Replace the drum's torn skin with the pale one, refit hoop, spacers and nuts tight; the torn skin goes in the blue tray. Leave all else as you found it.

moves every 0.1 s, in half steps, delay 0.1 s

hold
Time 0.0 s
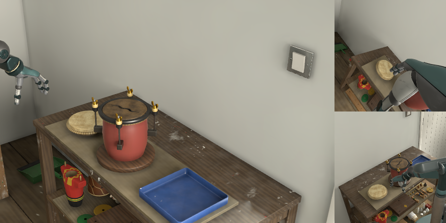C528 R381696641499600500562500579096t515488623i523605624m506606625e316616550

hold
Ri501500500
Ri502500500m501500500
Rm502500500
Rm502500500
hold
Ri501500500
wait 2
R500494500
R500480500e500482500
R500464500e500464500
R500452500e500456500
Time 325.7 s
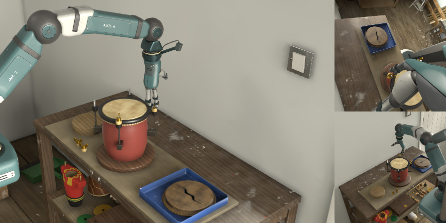C528 R498686637530580552460560431096t515488623i524604625m506606625e415613587

hold
Rm498499500
hold
Rm498500500
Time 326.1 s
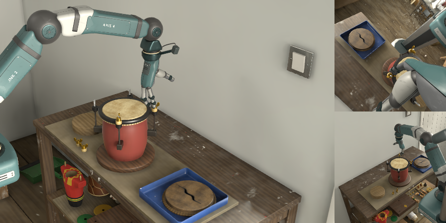C528 R499686636544580541442560446096t515488623i524604625m506606625e415613588

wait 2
Rm499500500
hold
R496490505500478500500
R488476508500442500500
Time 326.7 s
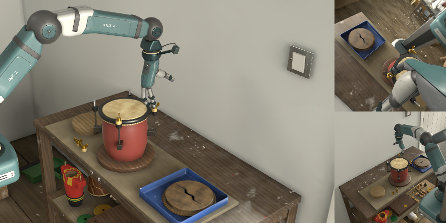C528 R499686636544580541442560445096t515488623i524604625m506606625e415613588

R479474511500412500500m500499501
R473482514500394500500
R472492512500386500500m501500500
R470496506500386500500
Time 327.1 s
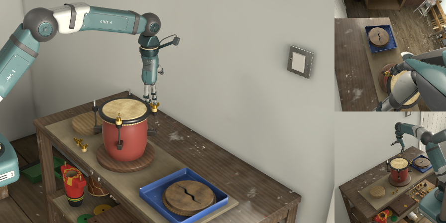C528 R494682639513580559483560422096t515488623i524604625m505606626e413611587

R468500498500386500500
R467500492500386500500
R470500486500386500500
R474500480500384500500
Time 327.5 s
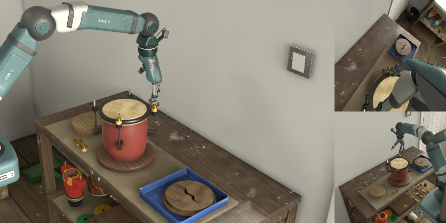C528 R485681639464580549548560436096t515488623i524604625m506606625e411610585

R478500475500386500500
R485500471500386500500
R493500468500384500500
R499500467500384500500
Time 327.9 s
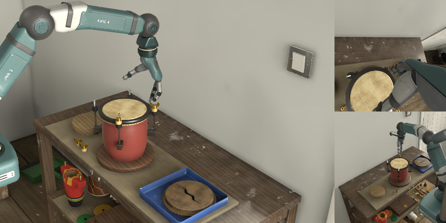C528 R480681632440580505580560494096t515488623i524604625m506606625e411609584

R505498466500386500500
R510498468500386500500
R517500471498386501500
R524502477498386501500
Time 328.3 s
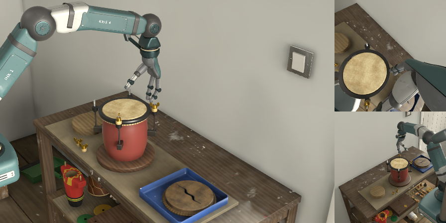C528 R481681623458580458557560557096t515488623i524604625m506606625e412610584

R529500483500386500500
R531500486500386500500
R531500495500384500500
R533500503500384500500
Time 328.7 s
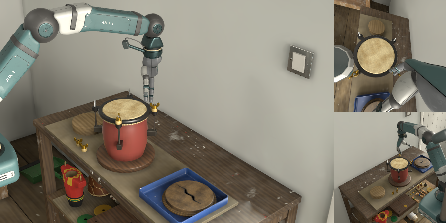C528 R489681618505580440494560580096t515488623i524604625m506606625e414611585

R531500509500386500500
R530500514500386500500
R524502521500386500500
R520506526500386500500
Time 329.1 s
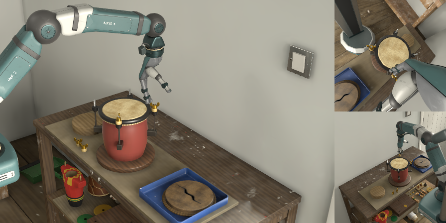C528 R497681621549580465436560547096t515488623i524604625m506606625e415613586

R515514529500390500500
R507526528500400500500
R501524520500430500500
R500510509500470500500
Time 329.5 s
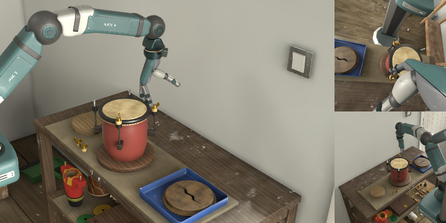C528 R501685629559580511421560486096t515488623i524604625m506606625e416614587

hold
R500500500
hold
hold
R495500498500546500500
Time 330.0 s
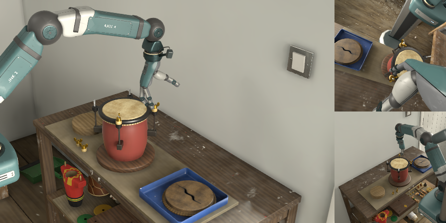C528 R501686630557580518424560476096t515488623i524604625m506606625e416614587

R491500496500590500500
R487500493500608500500
R487500491500612500500
R483500493500612500500m499500500
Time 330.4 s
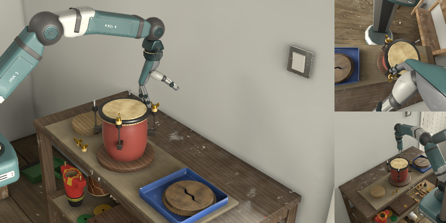C528 R499686628559580487422560518096t515488623i524604625m507606625e416615588

R482500496500612500500
R481502498500612500500
R482502500500612500500
R482500505502612499500m498500500
